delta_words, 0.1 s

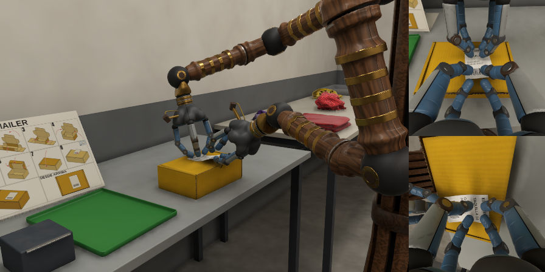R -34 367 1313, 22 96 -19, -6 21 98, 27, tips 0 -24 179, 23 1 179, 1 23 179, -24 0 179. L 42 353 1250, -64 55 54, 16 -59 79, 28, tips 0 24 179, 23 0 178, 0 -24 179, -24 0 179. Base. Camera 1255, -1 23 97, 100 2 0

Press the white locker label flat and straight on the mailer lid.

R right 1 down 8 near 1 tipaway 0 open 16t500500499i517499506m504516506r500500499 L right 0 open 1t500500500i500500500m500500500r500500500 B500500500
